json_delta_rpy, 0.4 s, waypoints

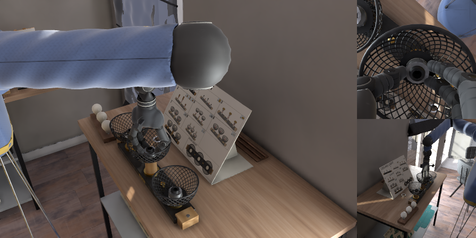R 565 -224 132, 1 1 -100, -57 82 0, 31, tips 0 -28 177, 15 28 178, -15 24 178. Base. Camera 179 -1085 877, 42 72 -55, 86 -51 -2

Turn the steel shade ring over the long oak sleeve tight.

{"arm": {"position": {"x": -1.9, "y": -0.7, "z": -0.5}, "rotation": {"roll": 0.3, "pitch": 0.4, "yaw": -44.3}, "grip": 0.11, "thumb": {"thumb_x": 0.0, "thumb_y": 12.5, "thumb_z": -4.3}, "index": {"index_x": 0.0, "index_y": -8.1, "index_z": -1.9}, "middle": {"middle_x": 0.0, "middle_y": -7.1, "middle_z": -2.2}}}
